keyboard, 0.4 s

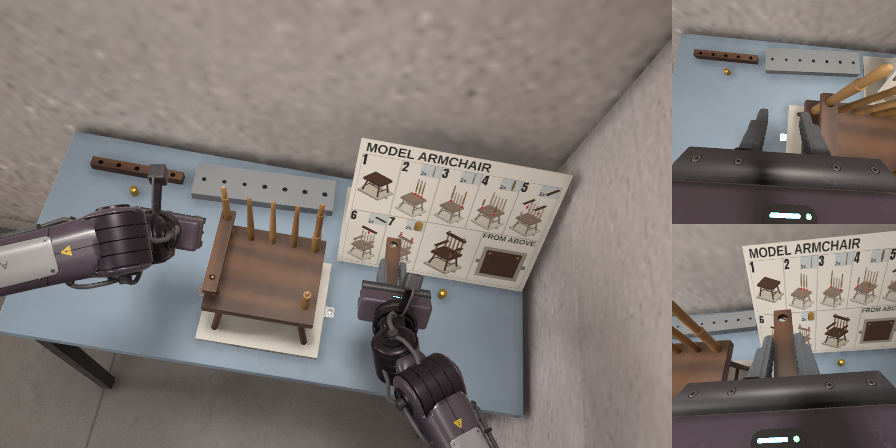R 195 925 372, 11 52 85, 99 0 -13, 24. L -169 906 439, 8 82 56, 99 0 -14, 38. Base. Camera 1191, 9 89 44, 99 -10 0

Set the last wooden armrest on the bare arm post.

R> a63 r65 w13 x23
